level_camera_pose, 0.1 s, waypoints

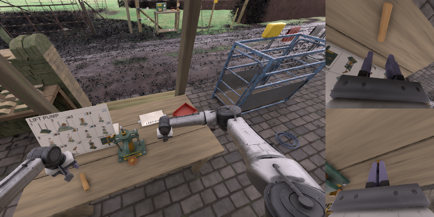R 13 718 375, 0 100 0, 99 0 12, 3. L -470 636 167, 0 100 0, -74 0 -68, 34. Base. Camera 1520, 0 74 67, 100 0 0
R503680344500600500599500512003 L382659292500600500426500432034 B500500500

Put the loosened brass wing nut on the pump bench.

R503683344500600500599500510000
